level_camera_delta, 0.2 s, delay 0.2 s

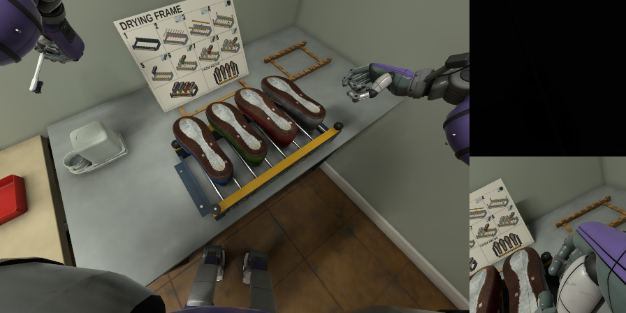R 308 343 384, -82 57 -5, -2 5 100, 13, tips 17 27 107, 17 67 108, 6 44 74, -10 40 66. L -492 271 444, -93 33 17, -36 -92 -16, 0, tips 16 -38 124, 22 -53 125, 4 -52 125, -12 -51 121. Base. Head 6 63. Camera 536, 0 89 45, 100 0 0

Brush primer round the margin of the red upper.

R500500500t500500500i500500500m500500500r500500500 L568496544498536495500t500466482i496523487m500507497r501505498 E500500
